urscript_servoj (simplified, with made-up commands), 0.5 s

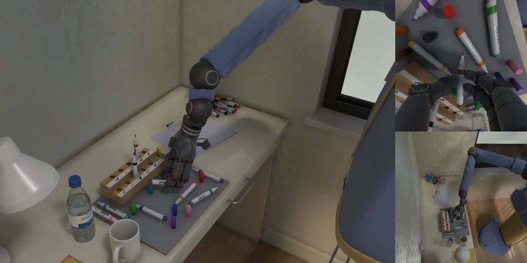R joints 79 45 -116 109 -39 -22 6, 689 -178 66, 23 23 -94, -74 68 -1, 9, tips 0 -16 177, 15 15 178, -15 16 179. Torso joints 864. Base. Camera 151 670 922, 39 -74 -56, -88 -48 3
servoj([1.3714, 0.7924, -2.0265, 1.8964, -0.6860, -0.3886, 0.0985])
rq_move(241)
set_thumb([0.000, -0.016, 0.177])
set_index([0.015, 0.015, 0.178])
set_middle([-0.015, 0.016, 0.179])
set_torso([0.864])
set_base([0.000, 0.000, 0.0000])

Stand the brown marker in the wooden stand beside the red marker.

servoj([1.1644, 0.9941, -1.8940, 1.9609, -0.2438, -0.4500, 0.5087])
rq_move(255)
set_thumb([0.000, -0.010, 0.174])
set_index([0.015, 0.010, 0.176])
set_middle([-0.015, 0.011, 0.177])
set_base([0.000, 0.000, -0.0001])
